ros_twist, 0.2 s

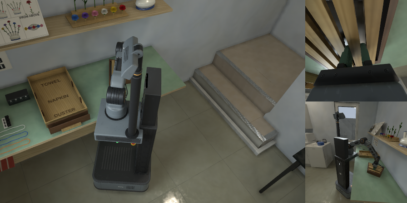R 31 -528 68, 0 5 -100, -99 -13 0, 25. Base. Camera -69 1021 1534, -7 -64 -77, -99 -3 11

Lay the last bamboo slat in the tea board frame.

twist: {linear: {x: 0.001, y: -0.008, z: -0.017}, angular: {x: -0.07, y: 0.01, z: 0.00}}
gripper: {position: 0.014}
cmd_vel: {linear: {x: 0.000, y: 0.000}, angular: {z: 0.00}}
